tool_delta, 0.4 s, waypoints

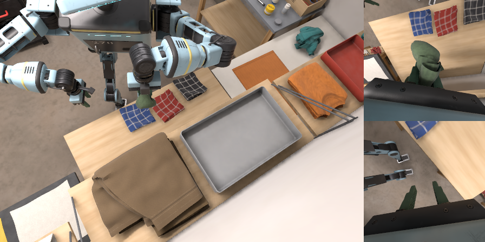R -356 1123 516, 19 98 1, 4 1 -100, 41. L -53 834 412, 1 99 -12, 99 0 13, 21. Base. Camera 1988, 10 93 35, 99 -10 0

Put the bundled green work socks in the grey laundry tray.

R500500500500500500500 L507531423501499510495 B500500501
